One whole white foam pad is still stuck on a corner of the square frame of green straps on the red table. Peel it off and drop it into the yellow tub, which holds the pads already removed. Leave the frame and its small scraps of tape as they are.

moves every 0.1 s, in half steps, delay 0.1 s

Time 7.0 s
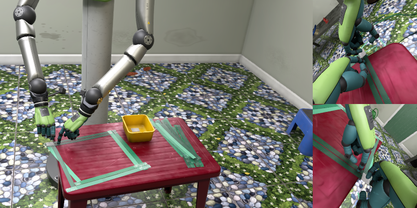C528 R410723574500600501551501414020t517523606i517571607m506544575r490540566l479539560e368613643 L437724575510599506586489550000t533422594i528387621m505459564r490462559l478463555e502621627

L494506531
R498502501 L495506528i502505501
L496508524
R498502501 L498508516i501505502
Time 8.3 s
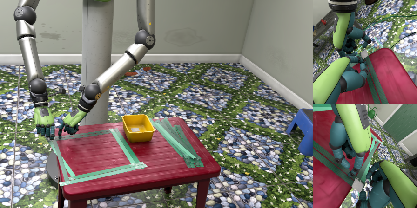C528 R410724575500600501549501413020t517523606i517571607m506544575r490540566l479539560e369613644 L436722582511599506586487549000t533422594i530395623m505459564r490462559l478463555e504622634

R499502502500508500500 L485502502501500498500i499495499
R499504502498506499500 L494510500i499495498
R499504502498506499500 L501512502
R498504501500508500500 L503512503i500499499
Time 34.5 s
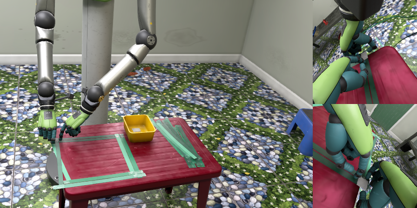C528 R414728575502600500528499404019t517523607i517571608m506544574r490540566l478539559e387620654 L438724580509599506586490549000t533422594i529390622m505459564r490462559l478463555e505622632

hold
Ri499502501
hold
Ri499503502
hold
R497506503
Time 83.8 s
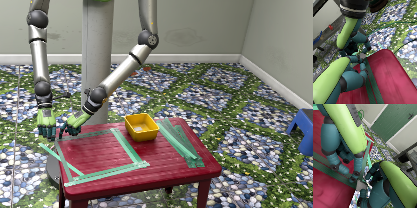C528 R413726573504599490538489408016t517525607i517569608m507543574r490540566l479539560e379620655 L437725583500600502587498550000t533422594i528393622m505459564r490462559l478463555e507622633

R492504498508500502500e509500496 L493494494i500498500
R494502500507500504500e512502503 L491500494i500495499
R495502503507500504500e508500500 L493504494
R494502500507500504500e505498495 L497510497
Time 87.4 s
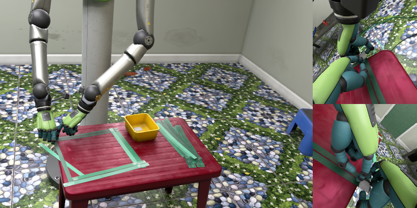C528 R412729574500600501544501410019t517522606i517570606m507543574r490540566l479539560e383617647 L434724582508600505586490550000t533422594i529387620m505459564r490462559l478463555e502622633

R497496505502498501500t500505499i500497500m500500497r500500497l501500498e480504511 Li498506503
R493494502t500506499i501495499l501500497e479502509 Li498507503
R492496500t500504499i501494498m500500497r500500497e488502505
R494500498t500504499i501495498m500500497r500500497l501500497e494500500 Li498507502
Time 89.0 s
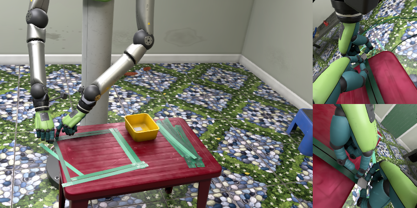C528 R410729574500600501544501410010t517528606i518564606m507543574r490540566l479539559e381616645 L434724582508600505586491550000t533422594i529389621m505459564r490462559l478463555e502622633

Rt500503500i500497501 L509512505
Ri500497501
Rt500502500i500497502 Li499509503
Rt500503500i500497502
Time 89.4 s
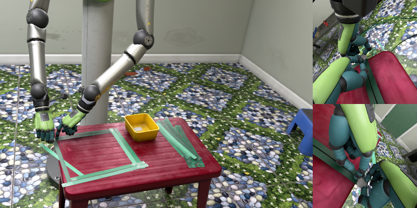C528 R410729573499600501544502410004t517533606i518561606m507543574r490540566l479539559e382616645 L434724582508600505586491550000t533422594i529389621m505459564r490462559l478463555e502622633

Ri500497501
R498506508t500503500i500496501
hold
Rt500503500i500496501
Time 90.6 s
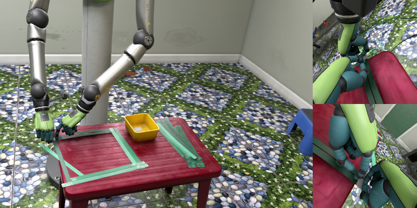C528 R410729573499600501544502410000t517540607i519553607m507543574r490540566l479539559e382616645 L434724582508600505586491550000t533422594i529389620m505459564r490462559l478463555e502622633

Rm500500497r500500497l501500498
R498504506m500500497r500501498l500501498 Li498510504
R500500506r500501498
R501496504
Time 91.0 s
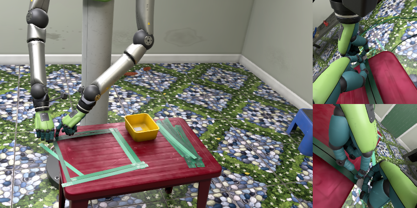C528 R410729573499600502544502410000t518541606i519552607m507544570r490540562l479539556e382616645 L434724582508600505586491550000t533422594i529389620m505459564r490462559l478463555e502622633

R501494504t500499500i500501501m500500501r499500500l501500500 Li498511504
R499494504t500498500i500503501m499500502r500500502l500500502e483504510
Rt500492501i499510500r500501503e487500503
Rt500487501i498515500m500500502r500500502
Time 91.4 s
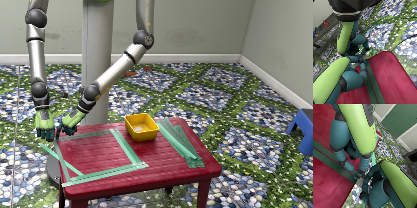C528 R410727574499600502544502410000t518539606i519553608m507544570r490541562l479540556e379617648 L434724582508600505586491550000t533422594i529391622m505459564r490462559l478463555e502622633

Rt499488500i498513500m500500502r500500502l500500501
Rt500492500m500500502
Rt500496500m500500503
Rm500500502r500499501l500499501
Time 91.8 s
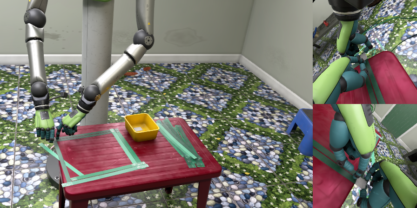C528 R410727574499600502544502410015t517526606i517568608m506544572r490541565l478540558e378617648 L434724582508600505586491550000t533422594i529391622m505459564r490462559l478463555e502622633

Li498508502
hold
Rl501500501
R500502500
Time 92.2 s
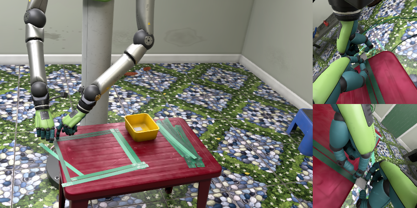C528 R410727574499600502544502410017t517524607i517569608m506543574r490540566l478539559e378617648 L434724582508600505586491550000t533422594i528391622m505459564r490462559l478463555e502622633

Li499507502
R501502498
hold
hold
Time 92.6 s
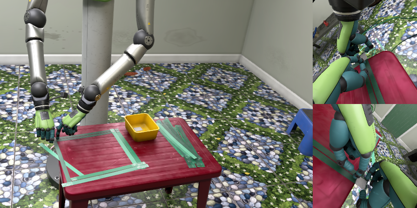C528 R410727574499600502544502410017t517524607i517569608m506543574r490540566l479539560e379616647 L434724582508600505586491550000t533422594i528391622m505459564r490462559l478463555e502622633

Li499506502
hold
hold
R500504500
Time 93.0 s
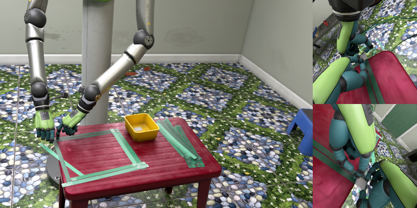C528 R410727574499600502544502410017t517524607i517569608m506543574r490540566l479539560e379616647 L434724582508600505586491550000t533422594i528391622m505459564r490462559l478463555e502622633

R500506500
R501506498 Li499505502
R500506500
R498506501
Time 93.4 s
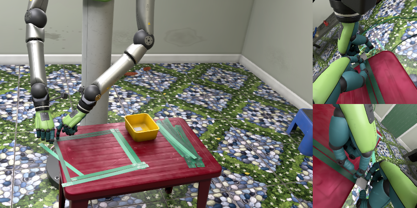C528 R410728574499600502544502410016t517524607i517568606m506543574r490540566l479539560e380615645 L434724582508600505586491550000t533422594i528391622m505459564r490462559l478463555e502622633

R497506503
R497506503i499502502
hold
Ri499502503
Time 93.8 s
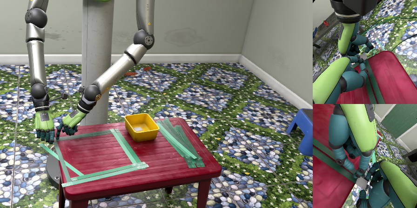C528 R410729574499600502544502410016t517524607i517568606m506543574r490540566l479539560e381615644 L434724582508600505586491550000t533422594i528390622m505459564r490462559l478463555e502622633

Ri499503503 Li500505502
Ri499503503
hold
Li500505501
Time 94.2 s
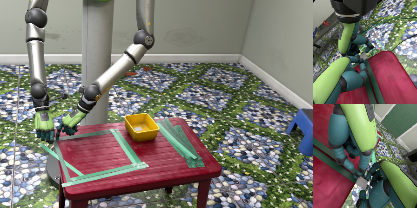C528 R410729574499600501544502410016t517524607i517568607m506543574r490540566l479539560e381615644 L434724582508600505586491550000t533422594i529390622m505459564r490462559l478463555e502622633

Ri499504503
R499504502502500501500t500503500i500499502
Rt500505500i500496501
Ri500495501 Li499507502
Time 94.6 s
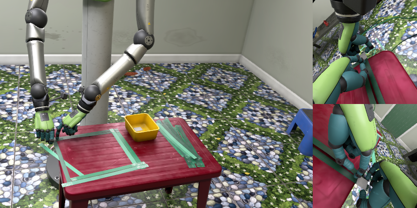C528 R410729573499600502544502410014t517526607i517567607m506543574r490540566l479539560e381615644 L434724582508600505586491550000t533422594i529389621m505459564r490462559l478463555e502622633

Rt500504499i501495500
Rt499498499i500498500 Li499507503
Rt500500499i500498499l500500499
Rt500502499i500497499m500500497r500500498l500500498 Li499508503
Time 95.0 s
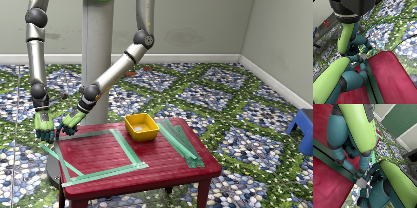C528 R410729573499600502544502410011t517528606i518564607m506543574r490540566l479539560e381615644 L434724582508600505586491550000t533422594i529390621m505459564r490462559l478463555e502622633

Rr500500497l500500497 Li499507503
Rt500503499i500496499m500500497r500500497
Rm500500497r500500497l500500498
Rm500500497l500501498
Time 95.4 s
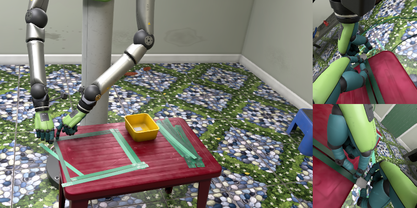C528 R410729573499600502544502410011t517528606i518564607m506544571r490540563l479539557e381615643 L434724582508600505586491550000t533422594i529390622m505459564r490462559l478463555e502622633

Rm500500497r500501498 Li499506502
R501504504498500499500
R501502504497500497500
R501500504495500497500
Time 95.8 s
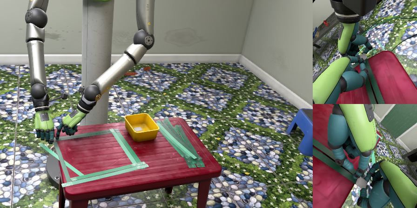C528 R410729573499600501544501410011t517528606i518565607m506544567r490541561l478540555e381615644 L434724582508600505586491550000t533422594i529390622m505459564r490462559l478463555e502622633

R503500503
R505502503498500499500
R509502505
R511502507 Li499506501
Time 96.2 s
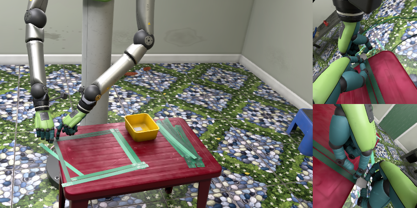C528 R410728573500600498544498410010t517529606i518565607m506544567r490541561l478540555e380616645 L434724582508600505586491550000t533422594i529390622m505459564r490462559l478463555e502622633

R512502508501498498500
R511502507
R509502505 Li499505501
R507502504500500500500t501503499r499501499l500500499 Li499505501
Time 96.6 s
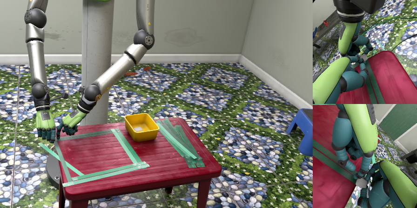C528 R411728574501600498544498410010t517529606i518565607m506544567r490541561l478540555e379616646 L434724582508600505586491550000t533422594i529393622m505459564r490462559l478463555e503622633

Ri501494498m500501498r499501498l500500498
Li499504502
Rt501505498i501493497m500501497r500501498l501501498
Rr500501498 Li499502502
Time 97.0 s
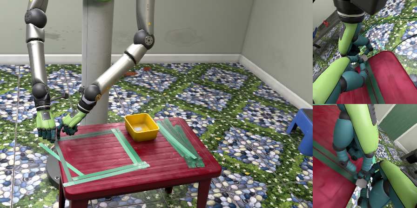C528 R412728574501600498544497410011t517529606i518565607m506544566r490542559l478541553e380616646 L434724582508600505586491550000t533422594i528395622m505459564r490462559l478463555e502622633

R501502502t501506498i501492497m500500501r501500500l501500500 L507516504i499501501
Rr500499501l500499501 Li499500500
R500502500t501507497i501491496m500499503r500499502l500499502 L507518504i499498500
Rt501506497i501493497 L507520504
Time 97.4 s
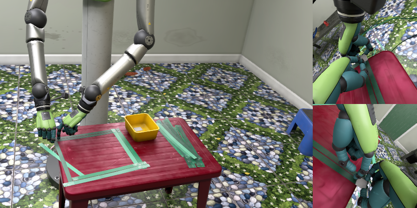C528 R412728574501600498544497410011t517529607i518564607m506545566r490541559l479541553e380616646 L434724582507600505586491550000t533422594i528394622m505459564r490462559l478463555e503622633

R500500500t501502499i501496499m500499502r500500502l500500502 L509522505i500496500
R502498501 Li500496499
R502496499m500500502r500500502l501499502
R501496498t500503498i500495498 Li499499499
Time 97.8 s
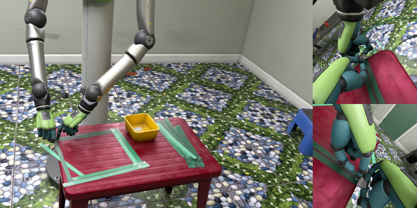C528 R412728574501600498544497410010t518529607i518564608m506543568r490541561l478540555e379616646 L435724582507600504586492550000t533422594i529387621m505459564r490462559l478463555e503622633

Rt500504498r500500499l501500500
Ri501494498m500500499l500501499 Li499503501
R501500498498500499500m500500498l500501498 Li499505502
Rt500505497i501493497r500500498 Li499506503
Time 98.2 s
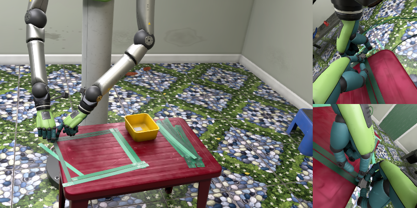C528 R412728574501600498544497410010t517529607i518564608m506544569r490541561l479540555e379617647 L435725582507600504586492550000t533422594i529384619m505459564r490462559l478463555e503622633

Li499507503
Rt500506497i501492496m500501498r500501498l500500499 Li499508503
R500498500 Li499509503
R502496501t501508497i502491496m500501498r500501498l500501498 Li499510504
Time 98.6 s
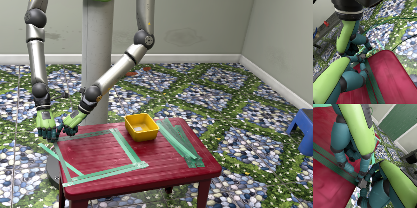C528 R412727574501600497544497410010t517529607i518564608m506544566r490542559l478540554e379617647 L434725582507600504586492550000t533422594i529385619m505459564r490462559l478463555e503622633

R502492501 L507514506
R502488499t501509496i502490495m500500498 L507514506i499510504
R500488500 L507512506i499512504
R500488500m500500498r499501499l500500499 L507512504i499512504
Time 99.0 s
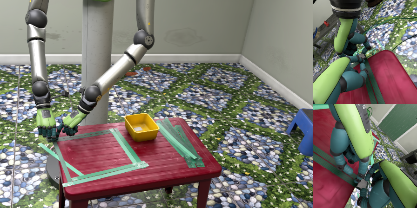C528 R412725574501600497544497410011t518528607i518564608m506545564r490542557l478541552e379618651 L434724582507600504586492550000t533422594i529386620m505459564r490462559l478463555e502622633

R498486499 L507512504i499513504
R498484499 L507512506i499513504
R498484499e486504513 L507510506
R498486499e487502509 Li499512504
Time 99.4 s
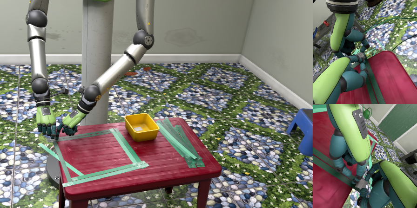C528 R412722574501600497544497410011t518528607i518564608m506545563r489543556l478541551e377620656 L434724582508600505586491550000t533422594i529389621m505459564r490462559l478463555e502622633

R499488498 Li499511504
R498492499
hold
hold
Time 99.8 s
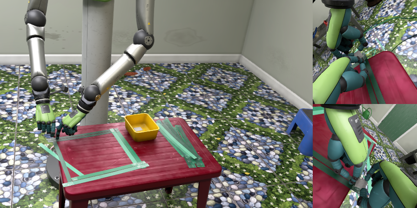C528 R411720573501600497544497410011t518528607i518564608m506545563r489543556l478541551e375621658 L434724582508600505586491550000t533422594i529391622m505459564r490462559l478463555e502622633

hold
hold
Re488494491
Re481492485 Li499509502
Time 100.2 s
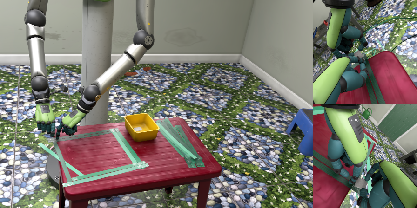C528 R411720573501600497544497410011t518528607i518564608m506545563r489543556l478541551e375621658 L434724582508600505586491550000t533422594i529391622m505459564r490462559l478463555e502622633

Re481492485
R502498501e481492487 L513512506
R506482502501496498500e472494497 L525496507503498495500i499508502
R517464505499490498500e466496510 L545476508502494494500
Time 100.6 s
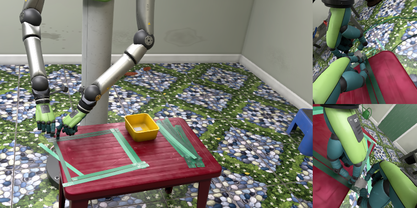C528 R411719573501600497545497411011t518528607i518564608m506545563r489543556l478541551e371619655 L435724582508600505586490550000t533422594i529393622m505459564r490462559l478463555e502622633

R540448515495484495500 L569462504499490498500i499501501
R564440525496480493500 L588458503500488500500i500494499
R577442531496478493500t500510495i502489495r500500499 L603462503499488502500i501492498
R582450534494478492500t500512494i502487494 L607466502498486501500
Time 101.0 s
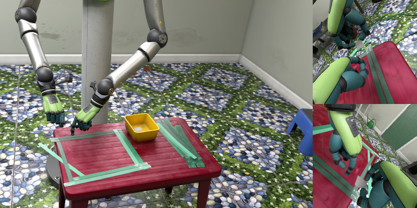C528 R422707577506600494555492417011t518528607i518564608m506545563r489543556l478541551e364619659 L451716583508600505582490557000t533422594i528395623m505459564r490462559l478463555e517621640

R588458536494478492500t501515493i503485492 L610472501498486501500
R590464537496478493500t501510495i502489495 L608476500499488504500
R590468537496478493500t501509495i502490495 L608478498499486504500
R591470539494478492500 L610480501497486503500
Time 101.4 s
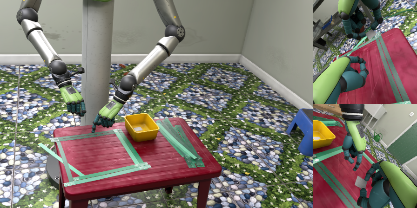C528 R442698585512599491568485428011t518528607i518564608m506545563r490543556l478541551e365620662 L475709583506600504576493565000t533422594i529391622m505459564r490462559l478463555e537614646

R589474540494478492500 L608482500497488503500
R589476538494478492500 L608482500498488501500
R591480539494478492500 L610482499498486501500
R592480541494478492500 L610484499499486504500
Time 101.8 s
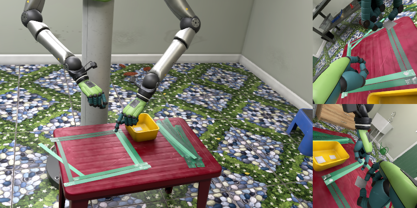C528 R462693593519598489578478441011t518529607i518564608m506545563r490543556l478541551e370621661 L499705583504600502569496572000t533422594i529391622m505459564r490462559l478463555e553603648

R590484541494478492500 L608486498499486504500
R590486541496478493500 L606486500498488501500
R590488541496478493500 L591490502498490501500
R591490539494478492500 L580490497498490501500
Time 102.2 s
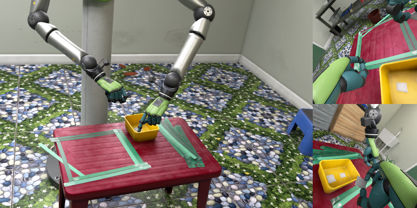C528 R483689602526596489585471456011t518529607i518564608m506545563r490543556l478541551e379621657 L522702582501600501562499579000t533422594i529391622m505459564r490462559l478463555e566588643

R580496534494482492500 L559492497499492502500
R563502529497486495500 L535496501500496500500
R542506520499488498500 L516498500
R526508511499492498500
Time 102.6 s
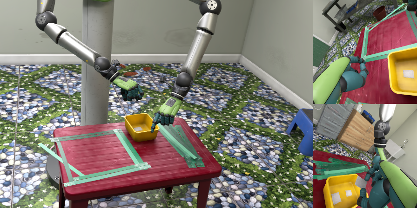C528 R499689609532594489589466469011t518529607i518564608m506545563r490543556l478541551e390619651 L533700582500600500558500582000t533422594i529391622m505459564r490462559l478463555e569578634

hold
hold
R500500500
hold
hold
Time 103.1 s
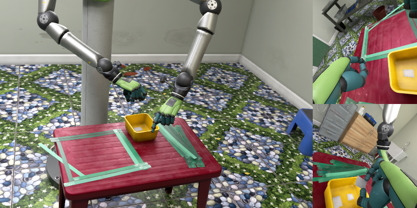C528 R502690610533594489589465471011t518529607i518564608m506545563r490543556l478541551e393617648 L533700582501600500558500582000t533422594i529391622m505459564r490462559l478463555e570578634

R502498492498500493500
R504498485497500489500
R504498478495500486500
R504498478495500488500
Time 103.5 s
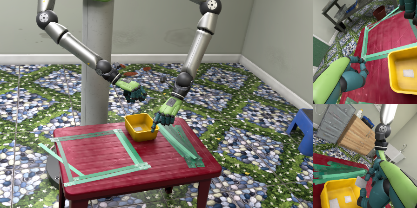C528 R503689608538592488587460472011t518529607i518564608m506545563r490543556l478541551e393615645 L533700582501600500558500582000t533422594i529391622m505459564r490462559l478463555e570578634

R500498485498500493500
Rt500507497i501493497
Rt500502499i500497499
Rt500499500i500501500
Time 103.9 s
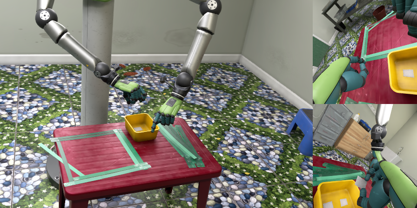C528 R503689606542590486585456473011t518529607i518564608m506545563r490543556l478541551e394612639 L533700582501600500558500582000t533422594i529391622m505459564r490462559l478463555e570578634

Rt500498500
Rt500497500i500503500
Rt500497500i500503500
Rt499495500i499507500m500500502r500499501l500499501
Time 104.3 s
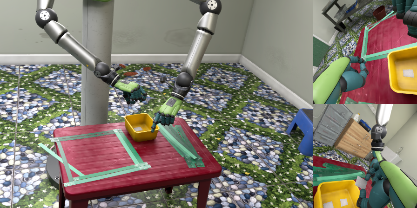C528 R503689606542590486585456473014t518526607i518566608m506545563r490543556l478541551e394612639 L533700582501600500558500582000t533422594i529391622m505459564r490462559l478463555e570578634

Rt498491500i498513499m500499506r500499502
Ri498514499r500498506l501498505
Ri498510499m500500506r500499504l501499504
Ri499505499m500500506r501497504l501498504
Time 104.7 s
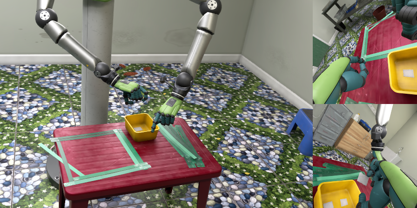C528 R503689606542590486585456473029t516517607i516580607m506544568r490541560l478539554e394612639 L533700582501600500558500582000t533422594i529391622m505459564r490462559l478463555e570578634

Rr500498503l501499503
Ri499500500r500499503
Ri499498501m500500501
Ri500497501r500501502l500500501
Ri500496501
